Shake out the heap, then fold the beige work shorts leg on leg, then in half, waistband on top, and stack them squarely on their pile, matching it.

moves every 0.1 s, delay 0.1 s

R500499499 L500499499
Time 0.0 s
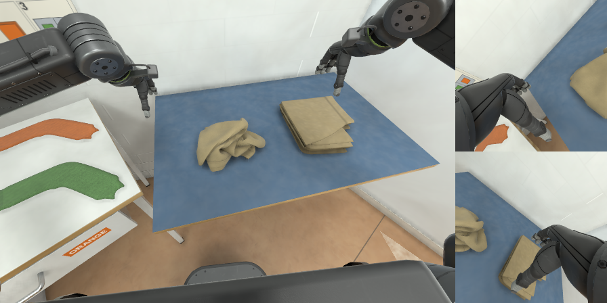C553 R566563349500600499492501600081t513490603i518589604m503590605r489590602l476588586e620542276 L451577347500600500508500400081t513510603i518411604m503410605r489410602l476412586e392544279 E495552

R498500498t500506501i500494501m500494500r500494500l500496502
R494502498500501500500t500511501i500489501m500488500r500488500l500491504
R487506497500503500500t500511501i500487501m500488500r500488500e496497506
R480510496500506500500t500512500i500489500m500488500r500489500l500495503e493492509
R471515494500509500500t500506500i500498500m500499500r500495500l501495502e489487513 L499500499
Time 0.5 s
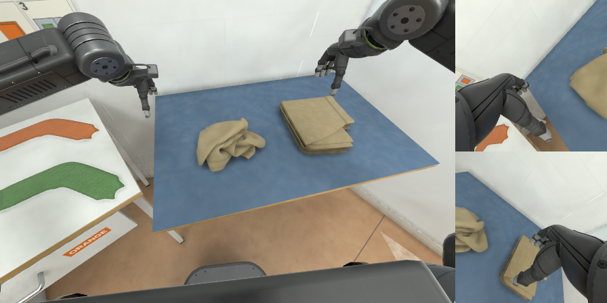C553 R565564349500600499493501600070t513498605i518580606m503581605r489581602l476581589e620542276 L451577347500600500508500400081t513510603i518411604m503410605r489410602l476412586e392544279 E495552

R463521493501511500500t501522499i500490500m500494500r500495500l501493502e484484518
R458526492501513500500t500503500i500497500m500496500e478483524
R457530492500514500500t501514498i500492499m500494499e473481527
R459533493500514500500t500493500i500502500m500499500e469479528
